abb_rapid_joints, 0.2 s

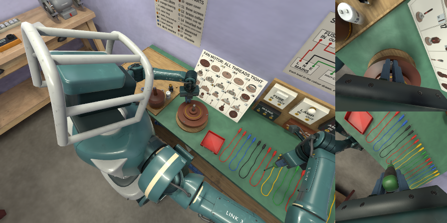R joints 118 83 -111 92 -86 97 -54, 401 -508 272, 0 0 -100, 89 -46 0, 29. L joints 64 13 -75 77 -116 93 106, 493 31 92, -1 0 -100, 72 -70 0, 8. Torso joints 448. Base. Camera -10 -288 928, 36 37 -85, 68 -74 -3
T_ROB_R: MoveAbsJ [117.7,82.8,-110.7,92.0,-86.3,96.9,-54.1], vmax, fine, tool0;
T_ROB_R: g_MoveTo 28.8;
T_ROB_L: MoveAbsJ [64.3,13.3,-74.7,77.1,-116.0,92.7,105.5], vmax, fine, tool0;
T_ROB_L: g_MoveTo 7.9;
Set_torso [448.2];
Set_base [0.0,0.0,0.0];

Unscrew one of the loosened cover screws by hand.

T_ROB_R: MoveAbsJ [117.7,82.7,-110.7,92.0,-86.3,96.9,-54.0], vmax, fine, tool0;
T_ROB_R: g_MoveTo 0.4;
T_ROB_L: MoveAbsJ [62.2,12.7,-71.3,76.7,-118.8,94.5,132.1], vmax, fine, tool0;
T_ROB_L: g_MoveTo 5.2;
